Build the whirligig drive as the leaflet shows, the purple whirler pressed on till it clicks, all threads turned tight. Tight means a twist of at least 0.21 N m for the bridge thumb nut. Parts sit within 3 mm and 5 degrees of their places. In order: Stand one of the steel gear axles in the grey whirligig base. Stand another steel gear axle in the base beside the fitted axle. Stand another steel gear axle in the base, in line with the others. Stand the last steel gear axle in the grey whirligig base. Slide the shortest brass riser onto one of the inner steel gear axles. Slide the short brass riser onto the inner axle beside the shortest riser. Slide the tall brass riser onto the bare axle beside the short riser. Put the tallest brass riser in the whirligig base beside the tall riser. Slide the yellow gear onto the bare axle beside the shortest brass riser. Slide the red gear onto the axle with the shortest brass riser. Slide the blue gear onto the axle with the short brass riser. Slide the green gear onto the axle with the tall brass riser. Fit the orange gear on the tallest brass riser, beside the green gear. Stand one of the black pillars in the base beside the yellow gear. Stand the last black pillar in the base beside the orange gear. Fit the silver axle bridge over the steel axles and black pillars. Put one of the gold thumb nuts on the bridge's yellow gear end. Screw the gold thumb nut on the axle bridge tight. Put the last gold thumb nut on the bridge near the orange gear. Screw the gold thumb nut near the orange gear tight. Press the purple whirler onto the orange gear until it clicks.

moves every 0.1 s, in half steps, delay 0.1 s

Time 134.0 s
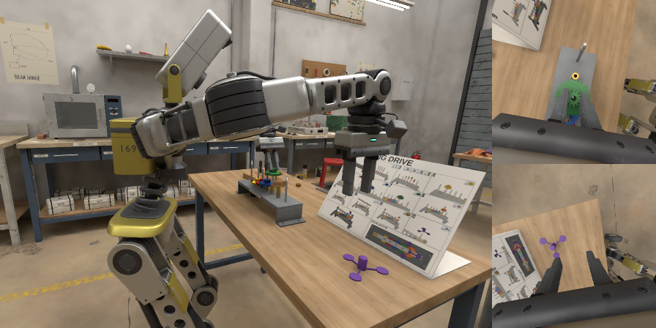C512 R560542376500600500409500459043e497500343 L530559491518591462409500458020e478500570

hold
hold
L500512500
L500524500e504502499
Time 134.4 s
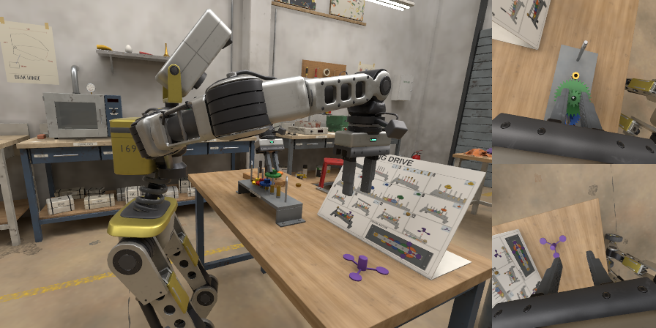C512 R560542376500600500409500460043e497500343 L530561491517591462409500458020e478501570

L499534498e506504498
L499538498e508508497
L498534501
L501522502
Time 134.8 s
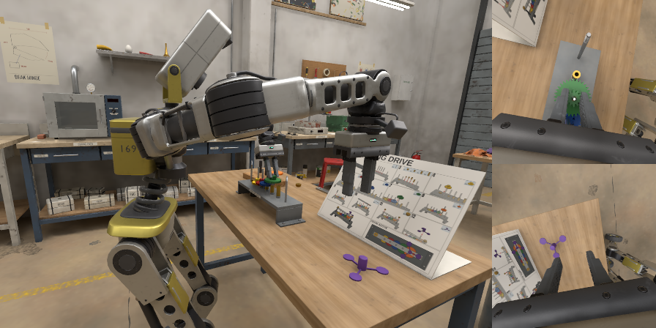C512 R560543376500600500409500460043e497500343 L530568491517591462409500458020e480502569

L500510500
L500504500
hold
hold
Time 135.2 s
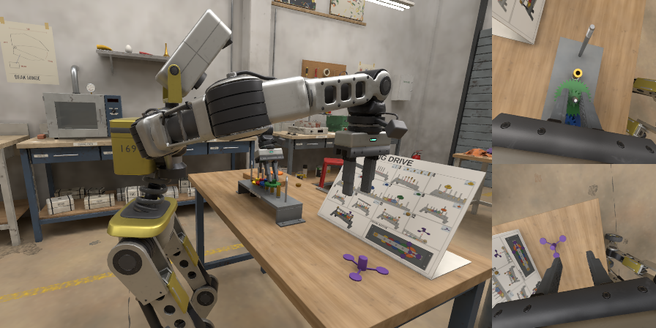C512 R560542376500600500409500460043e497500343 L530571491518591462409500459020e480503569

L500500500500500500513
hold
hold
hold
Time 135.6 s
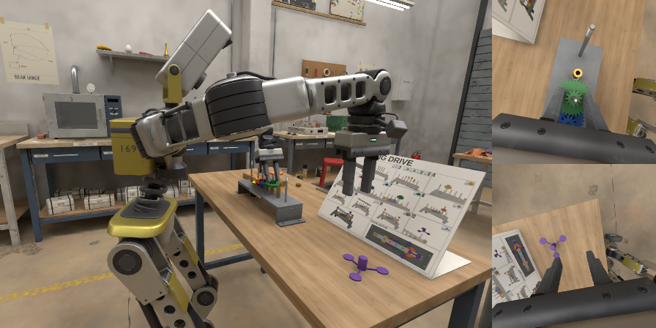C512 R560542376500600500409500459043e497500343 L530571491518591461409500458033e480503569

L500492500
L500476500
L500450506
L504424516
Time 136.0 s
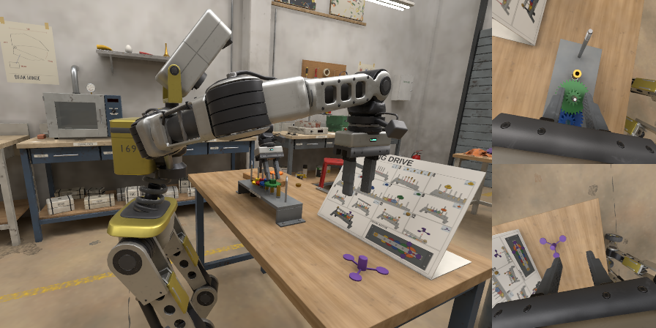C512 R560542376500600500409500460043e497500343 L530567491518591462409500459033e480503570

L509422543505500502500
L514438580511500507500
L518464608515500507497e465496515
L520492620518500508500e467504516
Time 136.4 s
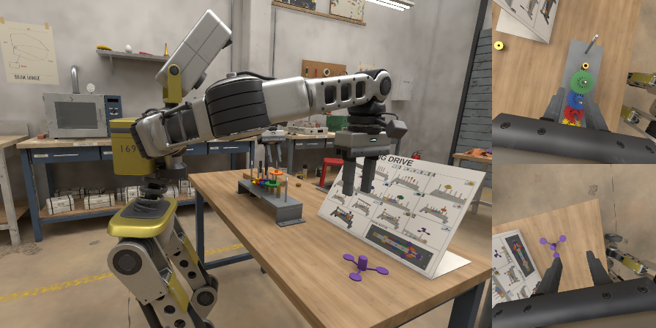C512 R560542376500600500409500460043e497500343 L532553501516592465409500458033e473500572

L522508626518500508500e477512513
L523514628518500508500e484508508
L521516629520500508500
L520514627520500508500
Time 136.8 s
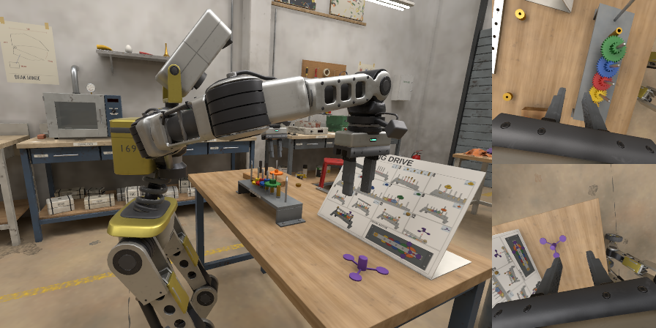C512 R560542376500600500409500460043e497500343 L536553528510597477409499459030e468502575

L522516626518500508500
L523514628520500508500
L521514622519500506497
L519512610517500507497e520494491
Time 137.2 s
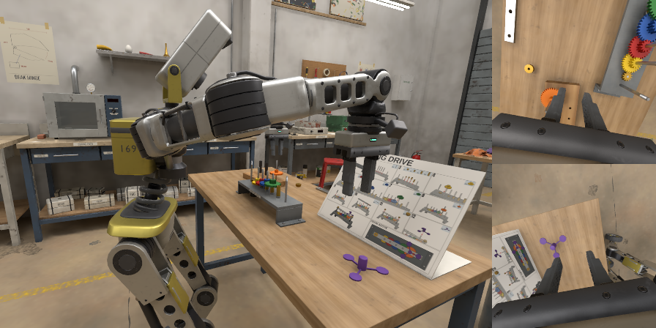C512 R560542376500600500409500460043e497500343 L541556559504600491409500459029e468503575

L515510590515500505500e522492490
L514506561510500503500
L507506536507500502500
hold
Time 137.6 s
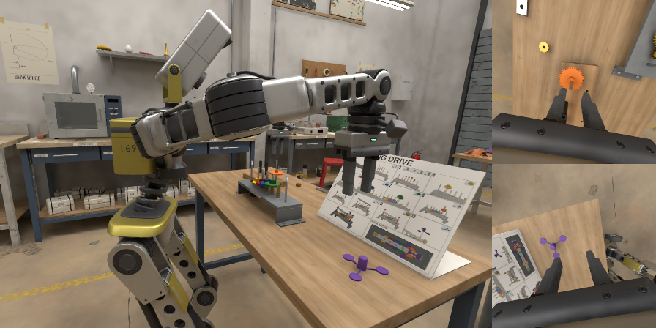C512 R560542376500600500409500459043e497500343 L544557575500600498409499459027e472502574

hold
L502500499
hold
L500510500
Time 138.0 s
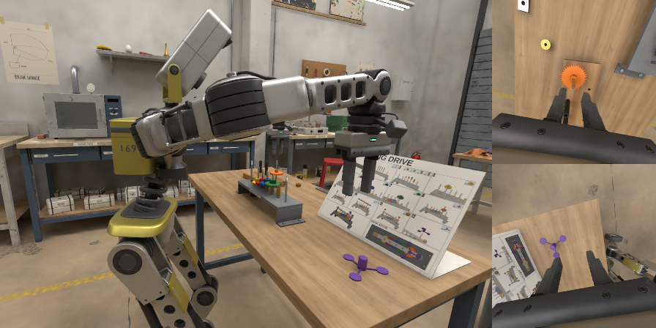C512 R560542376500600500409500459043e497500343 L545558576500600500409500459027e472502573

L501528502
L501546502
L500560500
L500562500
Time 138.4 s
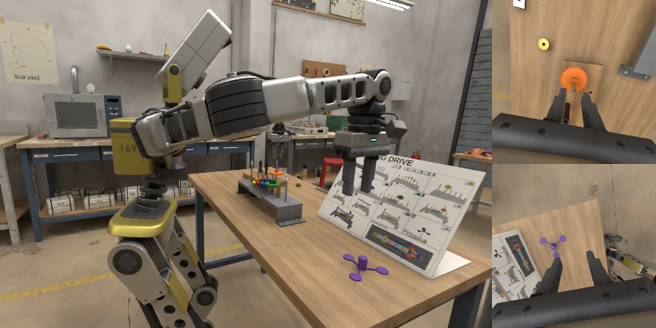C512 R560542376500600500409500460043e497500343 L545565576500600500409500459027e473504574

L500552500
L500536500
L500524500
L500514500
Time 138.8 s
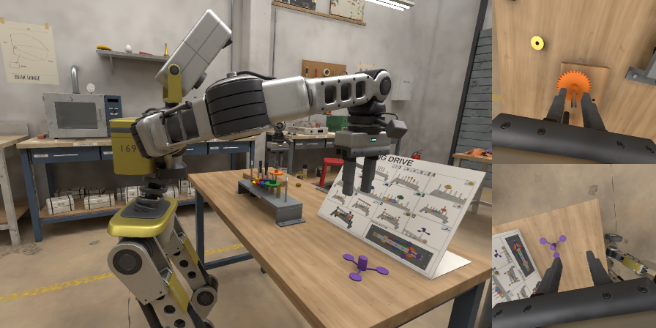C512 R560542376500600500409500460043e497500343 L545575576500600500409500459027e474508574

hold
L500502500
L500500500500500500473
hold
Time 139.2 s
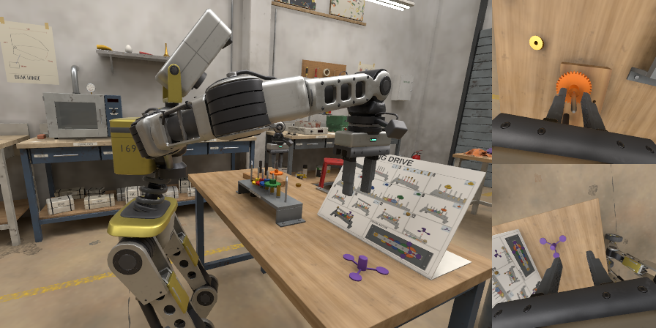C512 R560542376500600500409500460043e497500343 L545577577500600500409500459027e474508574

hold
hold
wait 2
L502482499
L502462499
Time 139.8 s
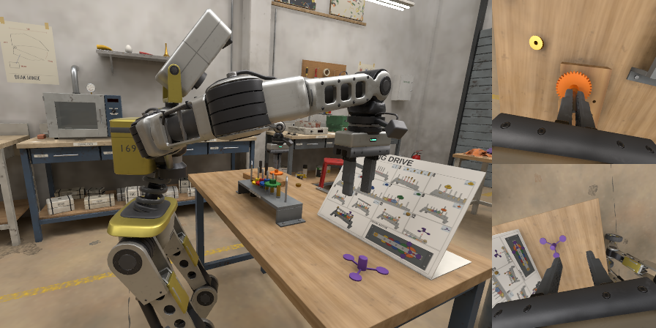C512 R560542376500600500409500460043e497500343 L545576576500600500409500459007e474508574

L499434496e491474499
L498410488
L495402462
L491408433
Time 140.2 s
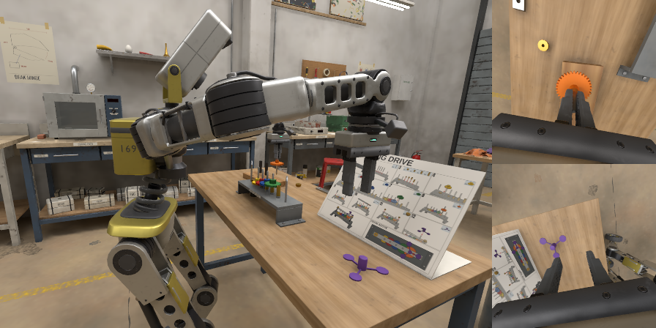C512 R560542376500600500409500460043e497500343 L544560574500600500409500459007e472504574

L488430407
L485454388
L484470380e510474488
L484474378e519472482
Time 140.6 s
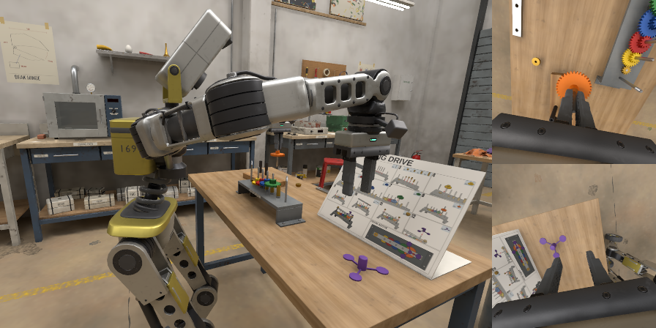C512 R560542376500600500409500460043e497500343 L542547553500600501409501459007e472498573

L484476378e526472478
L484476378e532470471
L484476378e536466464
L484476378e540464458
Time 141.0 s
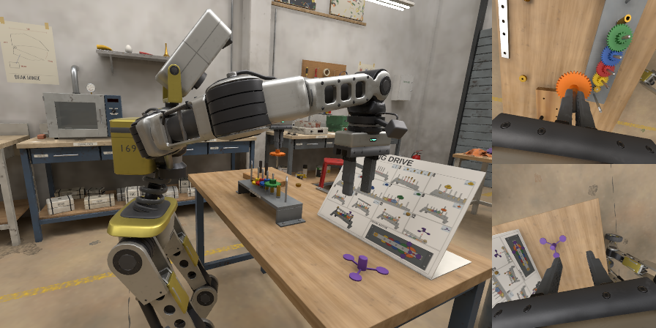C512 R560542376500600500409500460043e497500343 L538542530500600501409500459007e477492568

L484476378e544462450
L484476380e543462442
L486478390e540466441
L489480404e535472445
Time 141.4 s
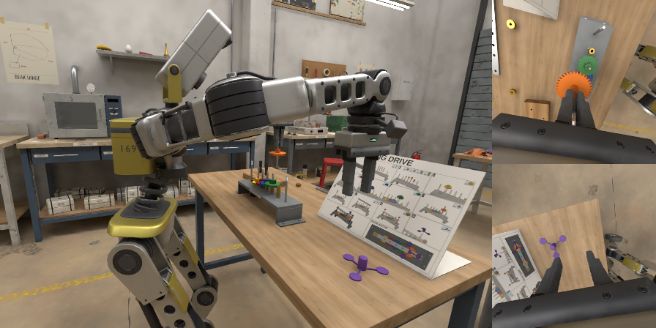C512 R560543376500600500409500460043e497500343 L534536500500600501409500459007e486483556

L492486431e525480457
L494492455
L497494480
hold
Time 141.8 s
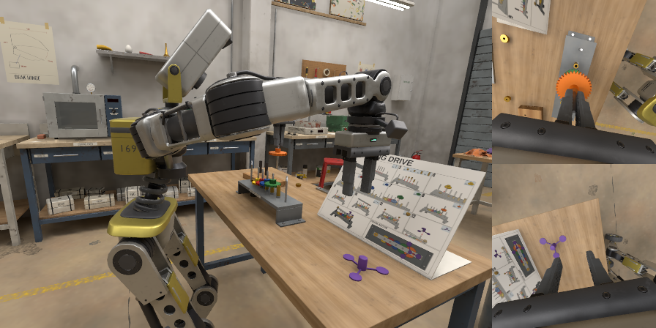C512 R560543376500600500409500459043e497500343 L532534486500600500409500459007e492479547

hold
hold
L504514494
L507528489
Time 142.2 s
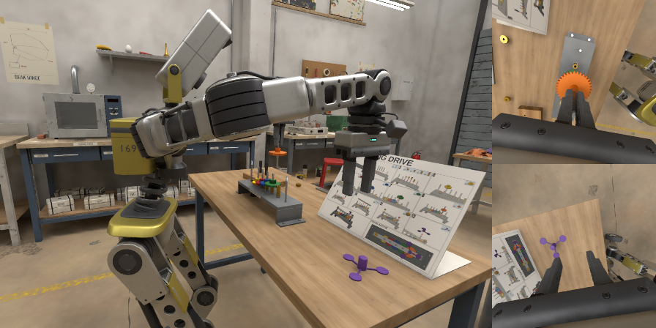C512 R560542376500600500409500460043e497500343 L532534486500600500409500459007e492479546

L507540485
L508546482
L507540485
L504528492
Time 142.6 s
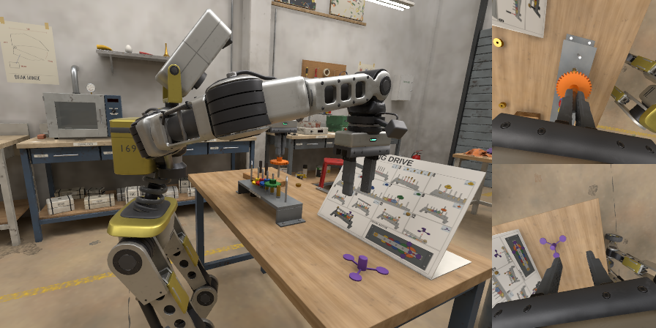C512 R560542376500600500409500460043e497500343 L534543483500600500409500459007e496481544

L501522496
L501520497
L502518499
L500518500
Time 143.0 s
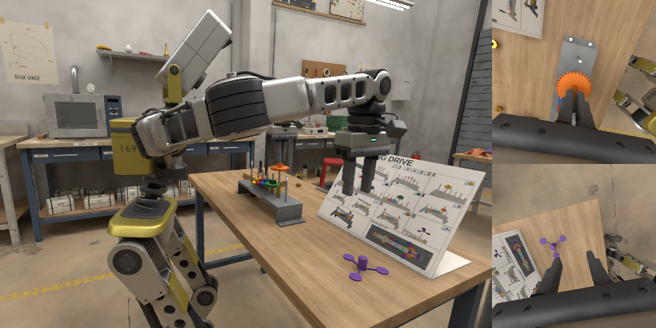C512 R560542376500600500409500460043e497500343 L535548482500600500409500459007e498483543

L500518500
L500514500
hold
L500502500
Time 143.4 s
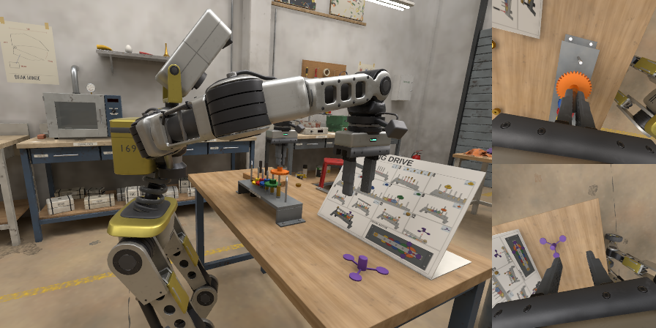C512 R560542376500600500409500460043e497500343 L534551482500600500409500459007e499485543

L500500500
hold
L500500500
L500512500
L500528500e503504497
L500536500
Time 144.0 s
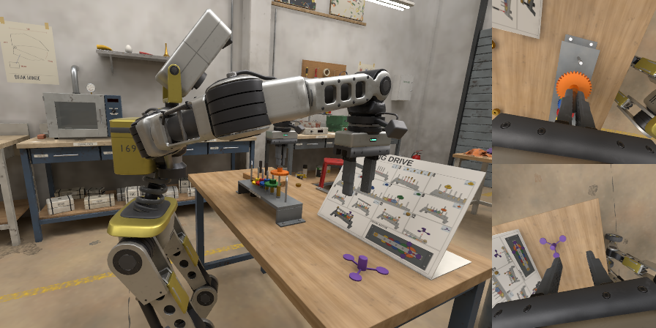C512 R560542376500600500409500460043e497500343 L534552482500600500409500459007e499486543

L499534498
L500532500
L500526500
L500522500
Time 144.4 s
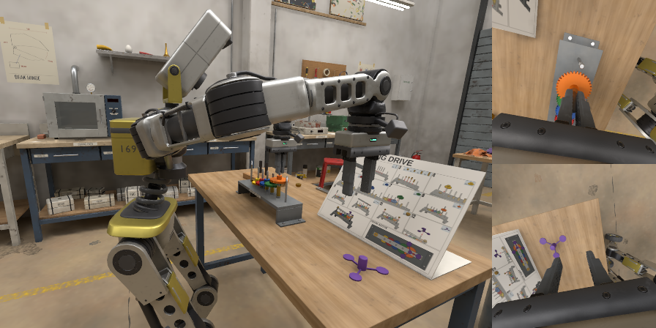C512 R560542376500600500409500460043e497500343 L534560482500600500409500459007e500488543

L500520500
L500512500
hold
hold
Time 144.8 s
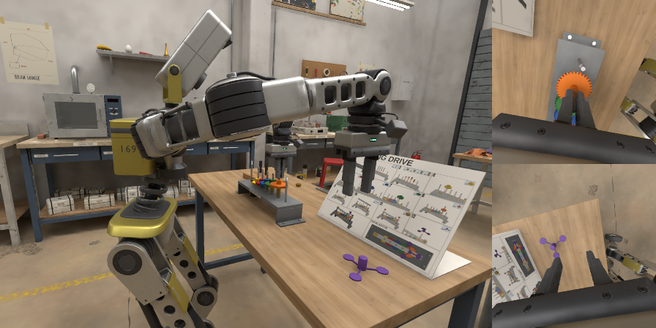C512 R560542376500600500409500460043e497500343 L534564482500600500409500459007e501490543

L500500500500502500511
hold
L500500500500500500500
hold
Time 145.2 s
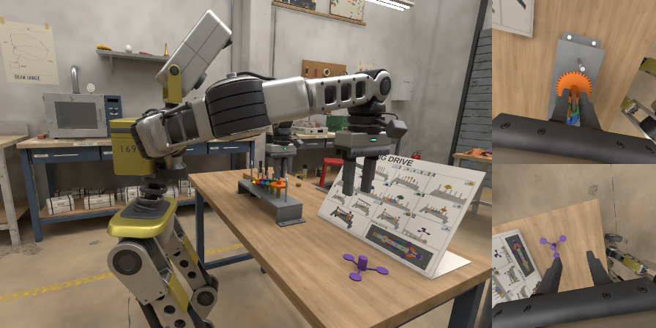C512 R560542376500600500409500459043e497500343 L534564482500600500409500459018e501490543

L500492500
L500476500
L501450502
L501424502
L498418524
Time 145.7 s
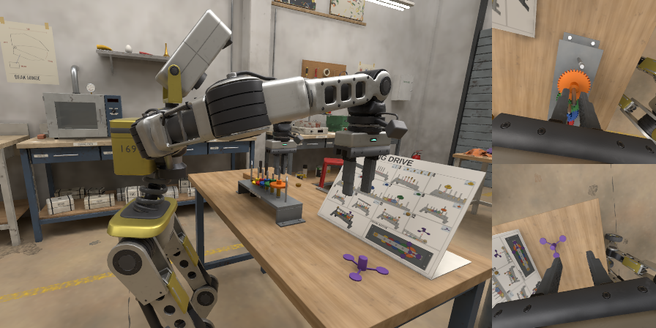C512 R560542376500600500409500460043e497500343 L534560482500600500409500459018e500488543

L495432563e456478543
L494464596500500500504
L491498612
L491518618500500500504
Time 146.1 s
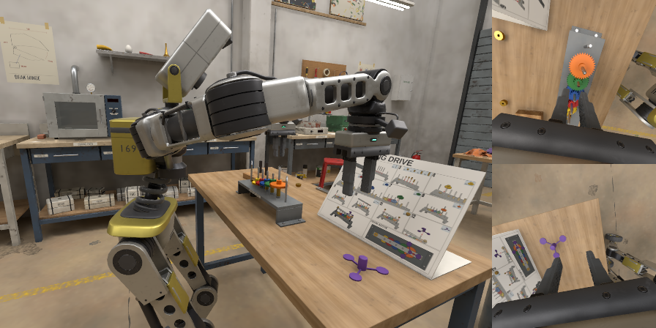C512 R560542376500600500409500459043e497500343 L534544494500600500409500459020e491484552

L491524622
L491524622e436534557
L490524620
L492522620502500499504
